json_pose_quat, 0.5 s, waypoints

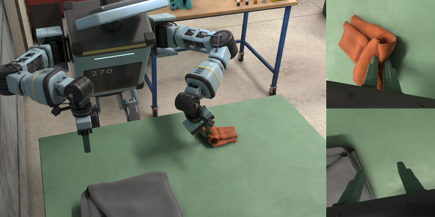R 598 -194 164, 9 -1 -100, -99 6 -9, 61. L 534 287 35, -7 47 -88, 15 -87 -47, 10. Base. Camera 1702 -267 1091, -77 24 -59, 30 95 0
{"right": {"position": [0.598, -0.194, 0.164], "rotation": [0.031, -0.683, 0.729, -0.034], "gripper": 0.061}, "left": {"position": [0.534, 0.287, 0.035], "rotation": [0.244, -0.966, -0.083, 0.017], "gripper": 0.010}, "base": [0.000, 0.000, 0.000]}

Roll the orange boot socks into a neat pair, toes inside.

{"left": {"position": [0.521, 0.250, 0.034], "rotation": [0.243, -0.960, -0.136, 0.031], "gripper": 0.007}}
